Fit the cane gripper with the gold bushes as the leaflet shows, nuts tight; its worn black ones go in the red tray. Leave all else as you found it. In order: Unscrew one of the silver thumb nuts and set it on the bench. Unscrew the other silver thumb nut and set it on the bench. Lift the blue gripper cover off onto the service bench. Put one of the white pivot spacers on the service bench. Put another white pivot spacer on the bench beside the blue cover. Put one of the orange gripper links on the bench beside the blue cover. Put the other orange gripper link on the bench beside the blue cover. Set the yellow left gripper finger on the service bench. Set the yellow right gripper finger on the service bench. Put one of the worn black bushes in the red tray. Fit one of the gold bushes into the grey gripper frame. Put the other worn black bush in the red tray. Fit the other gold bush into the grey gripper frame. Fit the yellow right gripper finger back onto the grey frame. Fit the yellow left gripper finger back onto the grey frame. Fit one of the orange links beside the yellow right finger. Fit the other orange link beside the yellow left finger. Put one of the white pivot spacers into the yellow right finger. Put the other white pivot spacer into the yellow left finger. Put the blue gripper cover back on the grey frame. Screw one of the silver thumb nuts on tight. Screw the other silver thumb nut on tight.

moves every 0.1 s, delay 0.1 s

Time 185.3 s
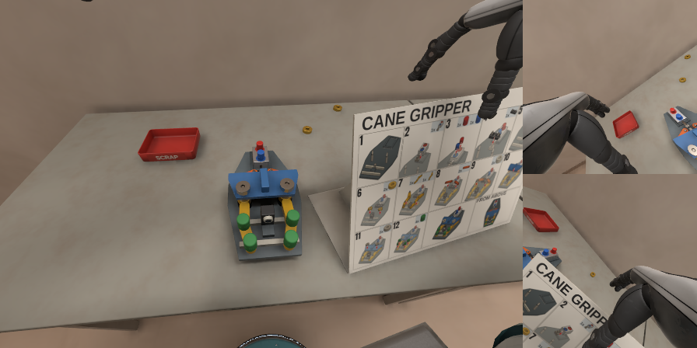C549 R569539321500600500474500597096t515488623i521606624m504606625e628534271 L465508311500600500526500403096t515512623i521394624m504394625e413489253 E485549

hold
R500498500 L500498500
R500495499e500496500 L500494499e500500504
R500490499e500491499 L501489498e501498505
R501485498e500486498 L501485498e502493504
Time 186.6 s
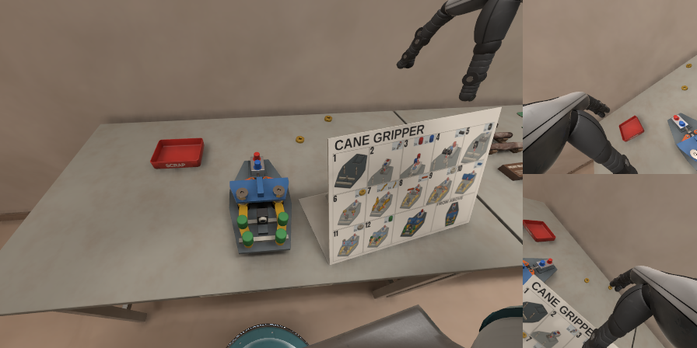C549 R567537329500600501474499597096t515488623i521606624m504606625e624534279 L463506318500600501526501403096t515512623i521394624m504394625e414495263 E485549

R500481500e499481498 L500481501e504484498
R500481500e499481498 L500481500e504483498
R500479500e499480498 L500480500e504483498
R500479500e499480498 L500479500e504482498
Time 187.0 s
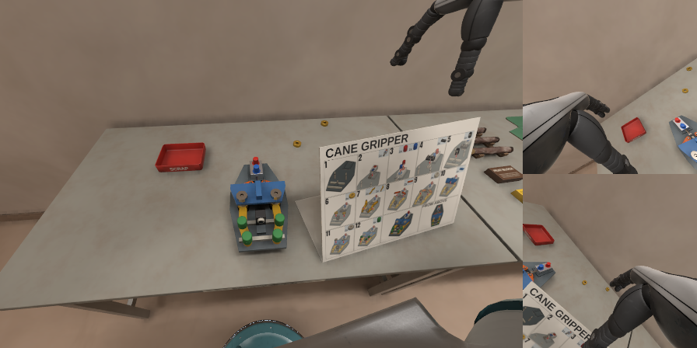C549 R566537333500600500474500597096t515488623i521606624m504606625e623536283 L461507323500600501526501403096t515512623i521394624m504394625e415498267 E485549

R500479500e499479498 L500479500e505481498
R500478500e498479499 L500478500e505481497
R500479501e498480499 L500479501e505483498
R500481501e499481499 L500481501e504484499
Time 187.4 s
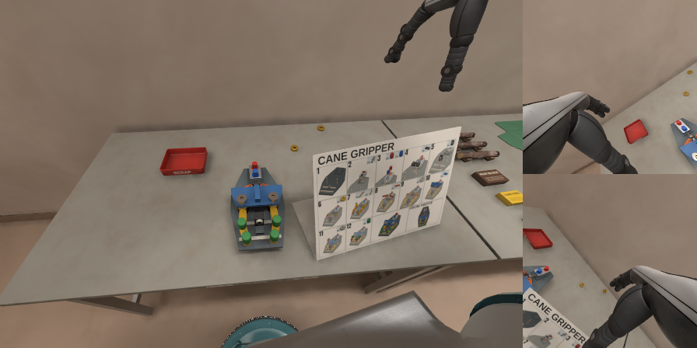C549 R565537337500600501474499597096t515488623i521606624m504606625e621536286 L460507327500600501526501403096t515512623i521394624m504394625e416500270 E485549

R500481501e499481499 L500481501e504483498
R500481500e499481499 L500481500e504483498
R500481500e498482500 L500481500e504484499
R499481500e498482500 L500481500e504484499
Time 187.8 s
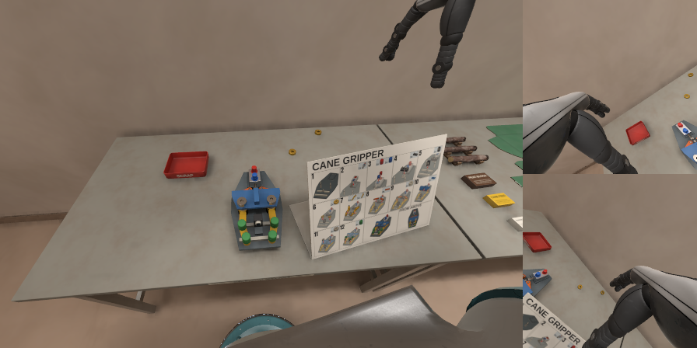C549 R564538341500600501474500597096t515488623i521606624m504606625e620537289 L460507330500600501526501403096t515512623i521394624m504394625e417502272 E485549

R499481500e498482500 L499481501e504484499
R500481501e498482500 L500481501e505484499
R500482501e498483500 L500482501e504485500
R500482501e498483501 L500482501e504485500
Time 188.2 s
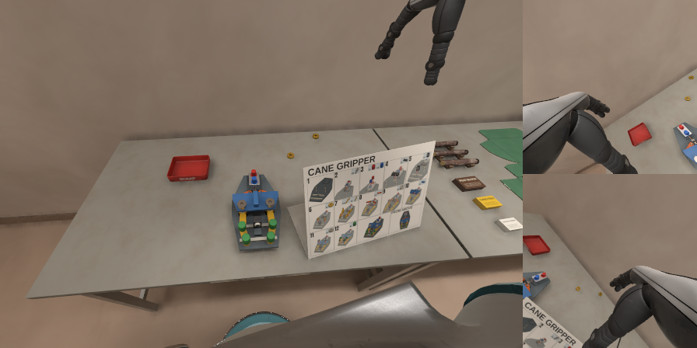C549 R563538343500600500474500597096t515488623i521606624m504606625e618537292 L459507333500600501526501403096t515512623i521394624m504394625e418503274 E485549

R500482500e497484501 L500482501499500500500e505486501
R500483500e498484500 L500483500e504486501
R500486501499500500500e499484499 L500487501e501489502
R500491501 L500492501e501495503
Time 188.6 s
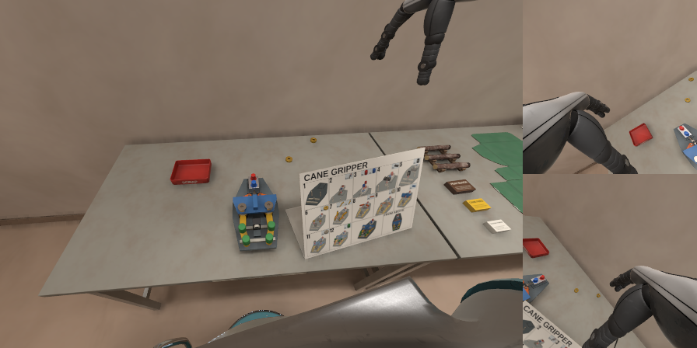C549 R562540346500600500474500597096t515488623i521606624m504606625e616539295 L458509336500600500526500404096t515512623i521394624m504394625e419506277 E485549

Le502501503
hold
hold
hold
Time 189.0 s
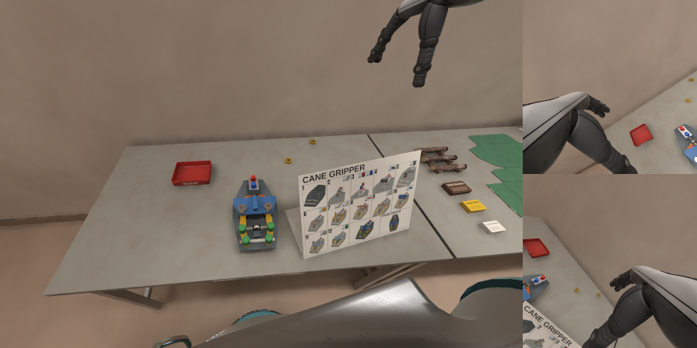C549 R562541347500600499474501597096t515488623i521606624m504606625e616539295 L458510337500600500526500403096t515512623i521394624m504394625e419508279 E485549

hold
hold
B503500498
B514502491
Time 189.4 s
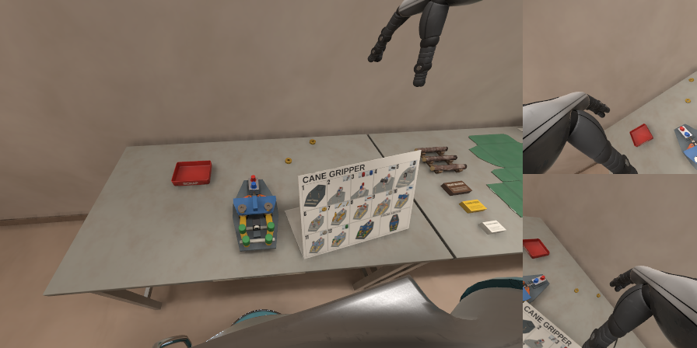C549 R562541347500600500474500597096t515488623i521606624m504606625e616539295 L458510337500600500526500403096t515512623i521394624m504394625e419507279 E485549

B529504480
B540504472
R498502505 L498502506 B543504471
B536504476
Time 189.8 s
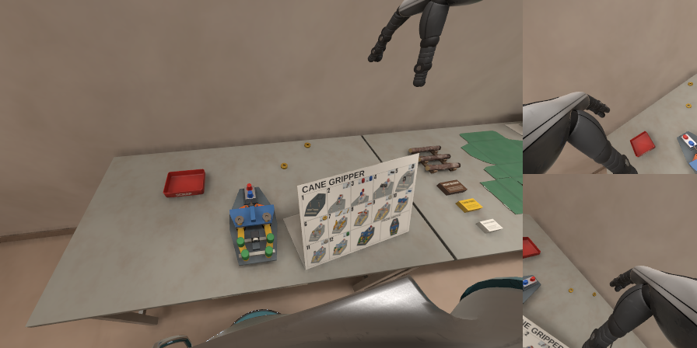C549 R562540347500600500474500597096t515488623i521606624m504606625e616539295 L458510337500600500526500403096t515512623i521394624m504394625e419507279 E485549

B520503486
hold
hold
hold
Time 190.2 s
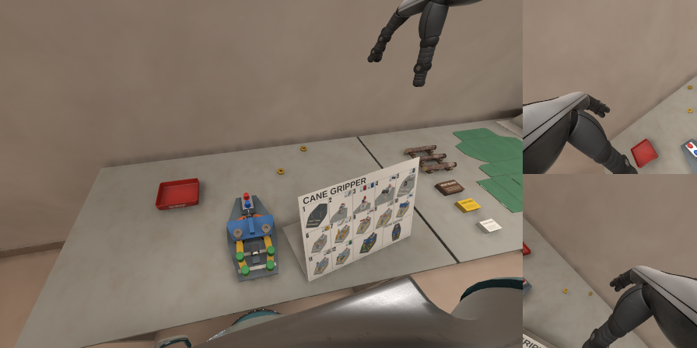C549 R562541347500600500474501597096t515488623i521606624m504606625e616539295 L458510337500600500526500403096t515512623i521394624m504394625e419507279 E485549

hold
hold
hold
hold
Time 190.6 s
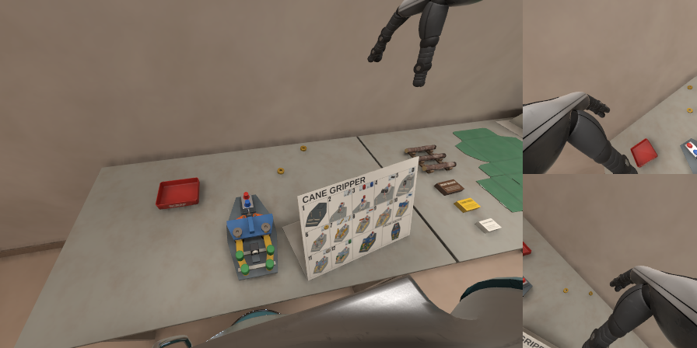C549 R562541347500600500474501597096t515488623i521606624m504606625e616539295 L458510337500600500526500403096t515512623i521394624m504394625e419507278 E485549

hold
hold
hold
hold
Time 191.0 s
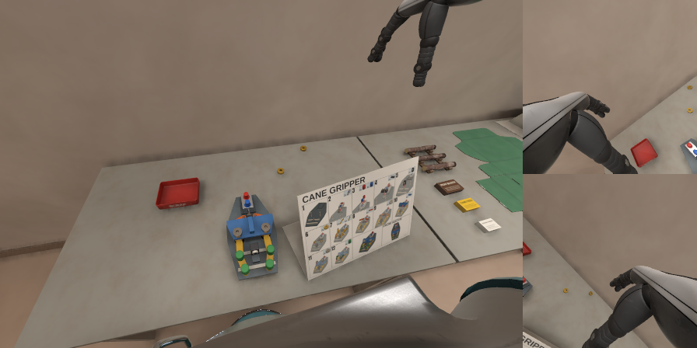C549 R562541347500600500474500597096t515488623i521606624m504606625e616539295 L458510337500600500526500403096t515512623i521394624m504394625e419507278 E485549

Li501500500m501500500
Li502500500
Li502500500m502500500
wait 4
B500500499
B500499490
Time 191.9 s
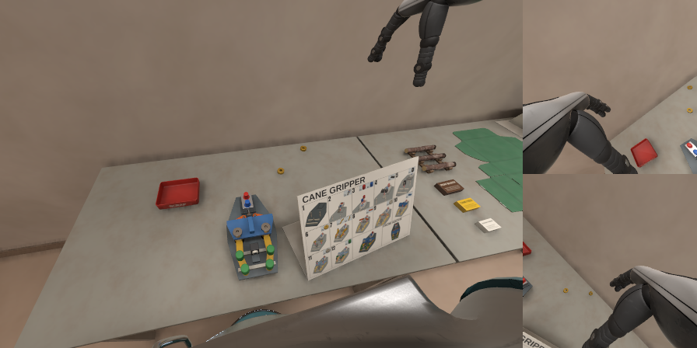C549 R562541347500600500474500597096t515488623i521606624m504606625e616539295 L458510337500600500526500403096t515512623i523394624m506394625e419507279 E485549

B502496474
B503493457
B504492445
B504491439
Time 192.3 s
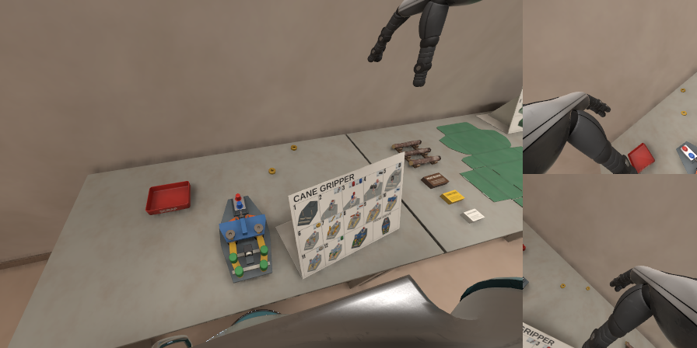C549 R562540347500600500474500597096t515488623i521606624m504606625e618539293 L458510337500600500526500403096t515512623i523394624m506394625e421507281 E485549

B504491438
B503492444
B502494456
B502496472
